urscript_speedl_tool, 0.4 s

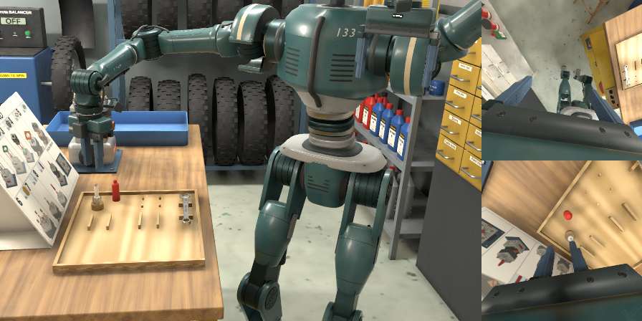R -365 488 1217, 1 100 -1, 86 -1 -50, 30. L 284 177 914, 0 100 0, -86 0 51, 110. Base. Camera 617, 1 36 93, 100 -3 0

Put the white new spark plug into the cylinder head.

speedl(in_tool([-0.036, 0.045, 0.042, 0.01, 0.00, -0.49]), a=5) # right
rq_move(185) # right
speedl(in_tool([0.000, 0.000, 0.000, 0.00, 0.00, 0.00]), a=5) # left
rq_move(0) # left
set_base([0.000, 0.000, 0.000])
